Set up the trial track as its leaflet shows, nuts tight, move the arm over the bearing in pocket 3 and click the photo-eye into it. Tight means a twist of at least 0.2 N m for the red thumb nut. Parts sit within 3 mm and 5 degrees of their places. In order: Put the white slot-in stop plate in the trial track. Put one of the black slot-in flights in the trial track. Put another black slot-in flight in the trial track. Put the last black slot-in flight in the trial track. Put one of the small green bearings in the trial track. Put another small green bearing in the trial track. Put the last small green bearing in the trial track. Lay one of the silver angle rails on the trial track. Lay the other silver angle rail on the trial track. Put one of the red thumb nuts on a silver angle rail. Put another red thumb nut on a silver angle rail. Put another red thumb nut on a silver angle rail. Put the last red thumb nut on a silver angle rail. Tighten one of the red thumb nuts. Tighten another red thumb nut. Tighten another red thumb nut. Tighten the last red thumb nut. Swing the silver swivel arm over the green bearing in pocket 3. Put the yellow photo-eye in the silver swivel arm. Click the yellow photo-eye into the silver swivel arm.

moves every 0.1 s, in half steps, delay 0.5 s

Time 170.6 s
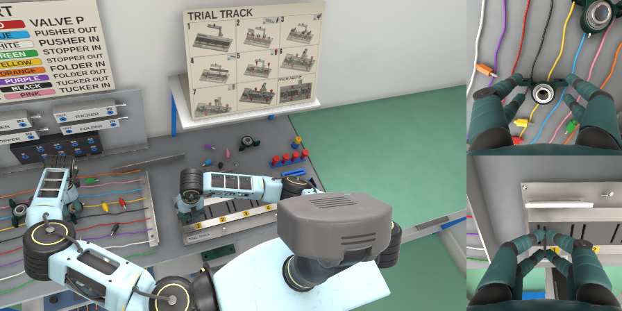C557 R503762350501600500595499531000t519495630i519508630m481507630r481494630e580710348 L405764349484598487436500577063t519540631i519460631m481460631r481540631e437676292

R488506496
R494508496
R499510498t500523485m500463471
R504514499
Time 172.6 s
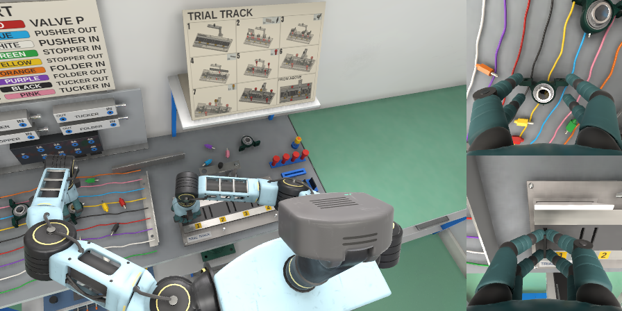C557 R501766349501600500595499532001t519492630i519510630m481509631r481492630e577710346 L405764349484598487436500577063t519540631i519460631m481460631r481540631e437676292

Rt500497501i500501501m500502501r500497501
hold
hold
Ri500501500
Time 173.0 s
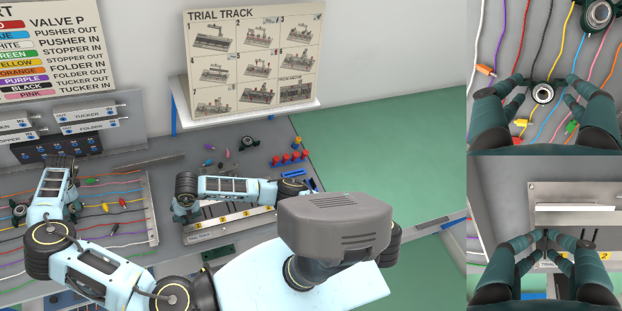C557 R501766349501600500595499532007t519489630i519512630m481512630r481489630e578710346 L405764350484598487436500577063t519540631i519460631m481460631r481540631e437676292

hold
R504498499
hold
R504498499
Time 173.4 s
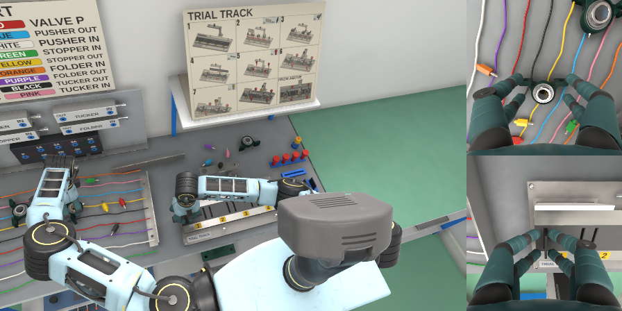C557 R501766349501600500595499532012t519486631i519514631m481514631r481486631e578710346 L405764350484598487436500577063t519540631i519460631m481460631r481540631e437676292

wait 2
R504482499
R506464500
R525446504e518496515
R549440513e538502525
R580456526e571502542
R609476535e597500550
R626494542
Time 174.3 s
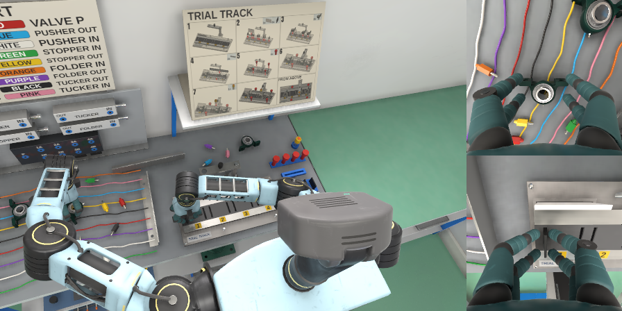C557 R501764349501600500595499532012t519486631i519514631m481514631r481486631e578710347 L405764349484598487436500577063t519540631i519460631m481460631r481540631e437676292

R634504542
R637508543
R638508541
R637508543499502498500
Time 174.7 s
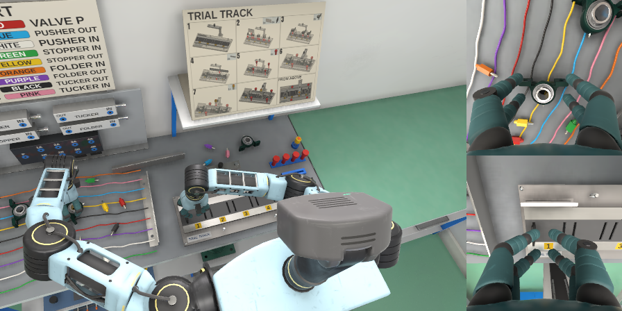C557 R511756353500600501595500532012t519486631i519514631m481514631r481486631e588710353 L405764349484598487436500577063t519540631i519460631m481460631r481540631e437676292

R637508543
R637510543
R637508545e625480482
R637508545
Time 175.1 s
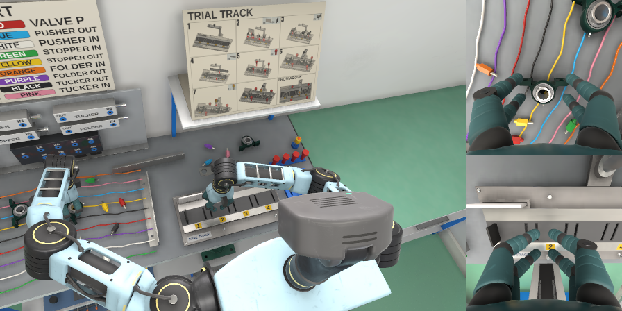C557 R532757360500600501595500532012t519486631i519514631m481514631r481486631e609711358 L405764350484598487436500577063t519540631i519460631m481460631r481540631e437676292

R637508543
R637508543
R637506543498500501500
R637506543e596456453
